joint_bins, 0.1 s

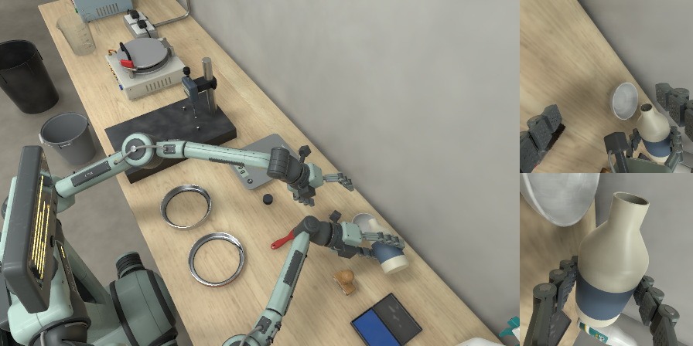R joints 101 35 -108 73 -149 70 -3, 845 -353 969, 76 -54 -35, 32 -15 94, 64. L joints 113 -11 -114 38 -73 53 109, 803 -153 1005, 62 -25 -74, 63 -41 66, 116. Torso joints 284. Camera 344 -497 1823, 32 51 -80, 85 -53 0

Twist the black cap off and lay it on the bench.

128 128 128 128 128 128 128 110 128 128 128 128 128 128 128 255 128
